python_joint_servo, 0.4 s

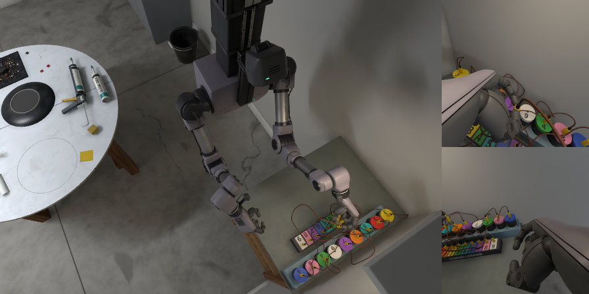R joints 29 -3 120 22 -103 47, 562 -146 205, 9 70 -70, 96 -24 -12, 9, tips 15 29 108, 22 63 109, 5 44 74, -11 40 66, -27 38 59. L joints 45 -16 83 -14 -76 67, 730 124 224, 46 -58 -67, -71 -70 12, 0, tips 15 -36 109, 22 -56 110, 5 -45 63, -12 -43 56, -28 -40 51. Torso joints 513. Base. Camera 627 -358 1367, -35 16 -92, 44 90 -1
right.servo_j([0.509, -0.056, 2.092, 0.387, -1.794, 0.817])
right.gripper.move(0.009)
right.move_thumb(0.015, 0.029, 0.108)
right.move_index(0.022, 0.063, 0.109)
right.move_middle(0.005, 0.044, 0.074)
right.move_ring(-0.011, 0.040, 0.066)
right.move_little(-0.027, 0.038, 0.059)
left.servo_j([0.791, -0.283, 1.455, -0.241, -1.332, 1.165])
left.gripper.move(0.000)
left.move_thumb(0.015, -0.036, 0.109)
left.move_index(0.022, -0.056, 0.110)
left.move_middle(0.005, -0.045, 0.063)
left.move_ring(-0.012, -0.043, 0.056)
left.move_little(-0.028, -0.040, 0.051)
torso.move(0.513)
base.move(0.000, 0.000, 0.000)

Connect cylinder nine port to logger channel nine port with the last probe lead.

right.servo_j([0.509, -0.055, 2.093, 0.389, -1.795, 0.818])
right.move_index(0.023, 0.063, 0.109)
left.servo_j([0.875, -0.334, 1.042, -0.590, -1.067, 1.613])
left.move_thumb(0.019, -0.053, 0.099)
left.move_index(0.021, -0.040, 0.100)
left.move_middle(0.005, -0.044, 0.063)
left.move_ring(-0.012, -0.042, 0.056)
left.move_little(-0.027, -0.040, 0.051)
